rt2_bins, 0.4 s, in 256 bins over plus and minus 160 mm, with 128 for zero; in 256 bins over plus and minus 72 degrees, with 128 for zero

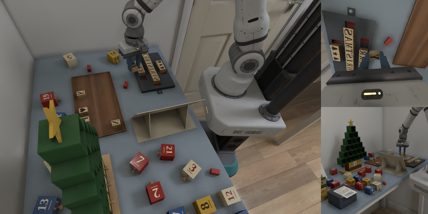R 496 -45 79, 0 0 -100, 85 53 0, 29. Base. Camera 463 564 601, -11 -60 -79, -99 4 11

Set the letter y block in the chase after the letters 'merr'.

0 102 125 118 128 128 108 255 128 128 128
